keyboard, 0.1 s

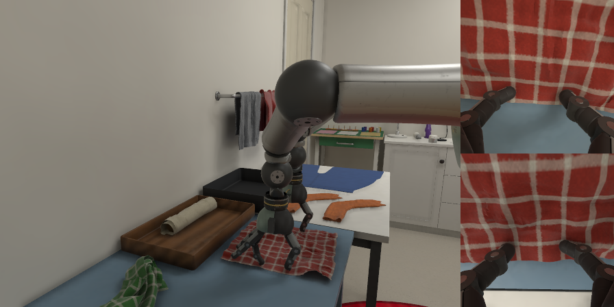R 198 430 983, 0 100 1, -94 0 35, 52, tips 0 -36 145, 23 102 130, 0 34 147, -23 102 130. L 111 429 757, -1 100 0, 94 0 -35, 51, tips 0 36 145, 23 -103 129, 0 -33 147, -23 -101 131. Camera 448, 0 19 98, 100 0 0

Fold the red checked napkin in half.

-
